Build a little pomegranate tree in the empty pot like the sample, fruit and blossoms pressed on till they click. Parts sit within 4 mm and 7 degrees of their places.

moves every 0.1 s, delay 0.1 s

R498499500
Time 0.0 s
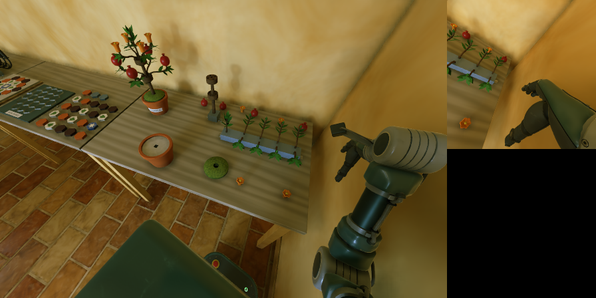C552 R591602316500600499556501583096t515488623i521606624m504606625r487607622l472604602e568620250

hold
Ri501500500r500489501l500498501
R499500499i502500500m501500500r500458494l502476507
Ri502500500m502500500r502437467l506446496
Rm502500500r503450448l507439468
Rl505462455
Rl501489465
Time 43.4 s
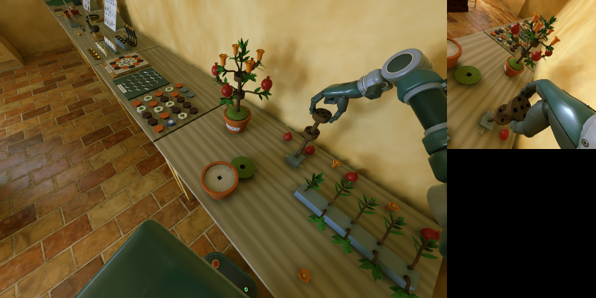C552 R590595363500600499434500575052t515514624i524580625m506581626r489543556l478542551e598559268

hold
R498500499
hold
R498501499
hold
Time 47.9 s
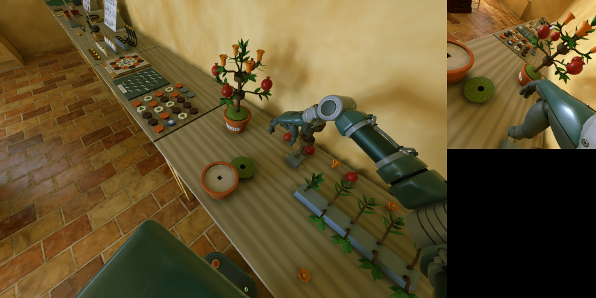C552 R556621358499600500433499574074t515502624i523591626m506591626r490540566l478539560e598574264

R446539500501500501500e479520512
R446539500502500501500e477519513
R447539500
R452537499501499500500
R462534500
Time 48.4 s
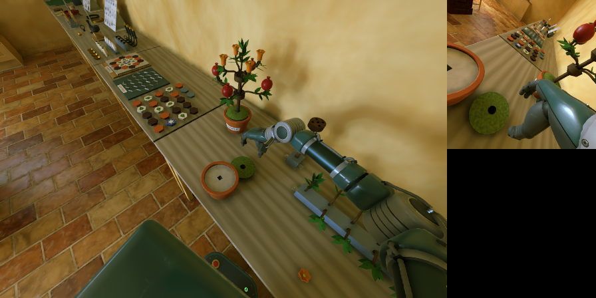C552 R530641358497600502433497574074t515502624i523591626m506591626r490540566l478539560e587585269

R475530500
R487525500
R495517499
R499508499
hold
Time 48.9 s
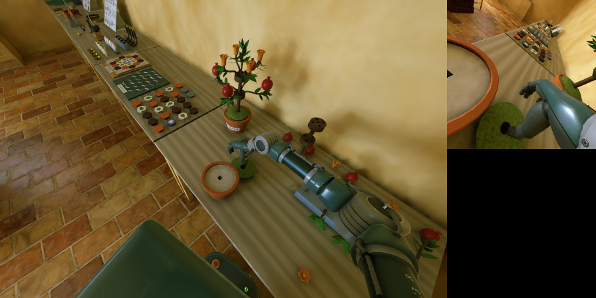C552 R518654359497600502432497574074t515502624i523591626m506591626r490540566l478539560e578592272

hold
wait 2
R500499500
R501499500
hold
hold
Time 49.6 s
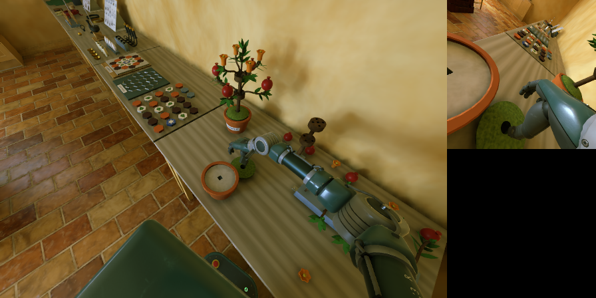C552 R519655359497600503432496574074t515502624i523591626m506591626r490540566l478539560e578593272

hold
Rt500505500i500495500m500495500
Rt500510500i500490500
Rt500505500i500496500m500495500
Rt500504500i500496500m500495500
Rt500499500i501500500m500499500
Rt500505500i500497500m500498499r500500499l501500499
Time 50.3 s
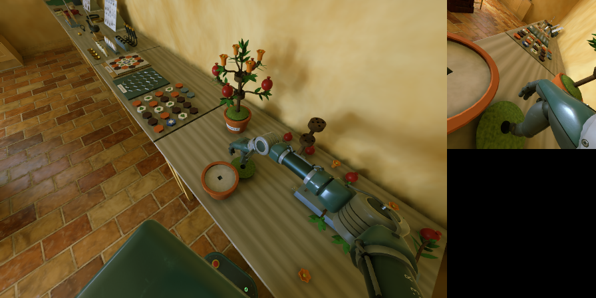C552 R519655359497600503432496574061t515509625i523584626m506585626r490540566l478539560e578593272

Rt500501500m500498500l501500500
Rt500503500
Rt500509499i500495499m500494499r500500498l500501499
Rt500503500i500498500m500499500r501500500l500501500
R499505499t500499500i500501500r500500501l500500501
